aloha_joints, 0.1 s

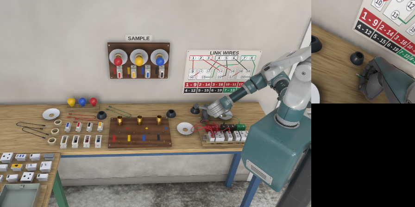R joints 86 45 -126 104 -150 71 -46, 555 -232 848, 16 2 -99, 71 -70 10, 0, tips 17 37 106, 19 54 108, 6 43 74, -10 41 66, -21 39 59. Torso joints 751. Base. Camera -182 772 1916, 59 -51 -63, -63 -78 3
[1.502, 0.785, -2.196, 1.819, -2.622, 1.242, -0.804, 0.00, 0.017, 0.037, 0.106, 0.019, 0.054, 0.108, 0.006, 0.043, 0.074, -0.010, 0.041, 0.066, -0.021, 0.039, 0.059, 0.751, 0.000, 0.000, 0.000]

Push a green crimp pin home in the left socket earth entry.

[1.507, 0.786, -2.195, 1.821, -2.617, 1.243, -0.809, 0.00, 0.018, 0.042, 0.103, 0.020, 0.048, 0.105, 0.006, 0.043, 0.072, -0.010, 0.041, 0.063, -0.021, 0.039, 0.058, 0.751, 0.000, 0.000, 0.000]
